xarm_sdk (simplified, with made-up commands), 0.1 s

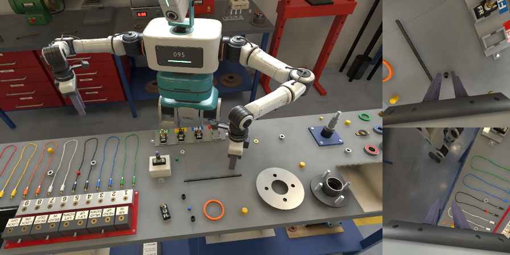R 359 -403 142, 0 0 -100, 88 48 0, 34. L 461 264 19, 0 0 -100, -100 5 0, 31. Base. Camera 1007 204 797, -67 -13 -73, -16 99 -3
right.set_servo_cartesian([358.5, -403.1, 141.7, 179.9, 0.1, 118.5])
right.set_gripper_position(225)
left.set_servo_cartesian([460.9, 263.8, 19.3, 179.8, 0.1, -93.1])
left.set_gripper_position(208)
base.move(0.0, 0.0, 0.0)

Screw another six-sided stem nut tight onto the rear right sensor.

left.set_servo_cartesian([460.8, 263.9, 19.3, 179.9, 0.1, -93.1])
left.set_gripper_position(3)
base.move(-0.1, 0.0, 0.0)
